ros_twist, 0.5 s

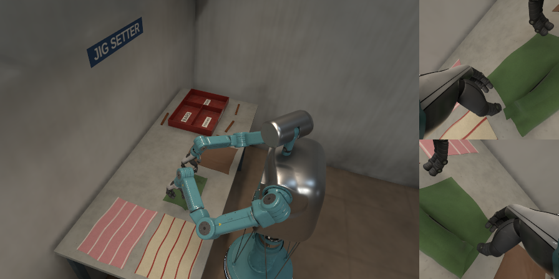R 546 -88 76, -27 -2 -96, 96 6 -27, 41, tips 15 19 124, 21 75 125, 4 74 125. L 542 111 75, -28 1 -96, -96 5 28, 41, tips 15 -19 124, 21 -75 126, 4 -75 126. Base. Camera 168 943 1292, 20 -73 -66, -95 -31 6

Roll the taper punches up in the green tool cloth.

right_twist: {linear: {x: 0.000, y: -0.001, z: 0.004}, angular: {x: 0.00, y: -0.03, z: 0.00}}
right_gripper: {position: 0.041}
right_thumb: {thumb_x: 0.000, thumb_y: 0.000, thumb_z: 0.000}
right_index: {index_x: -0.001, index_y: 0.003, index_z: 0.001}
right_middle: {middle_x: 0.000, middle_y: 0.000, middle_z: 0.000}
left_twist: {linear: {x: 0.000, y: 0.001, z: 0.002}, angular: {x: 0.01, y: -0.03, z: 0.00}}
left_gripper: {position: 0.041}
left_thumb: {thumb_x: 0.000, thumb_y: 0.000, thumb_z: 0.000}
left_index: {index_x: 0.000, index_y: 0.000, index_z: 0.000}
left_middle: {middle_x: 0.000, middle_y: 0.000, middle_z: 0.000}
cmd_vel: {linear: {x: 0.000, y: 0.000}, angular: {z: 0.000}}
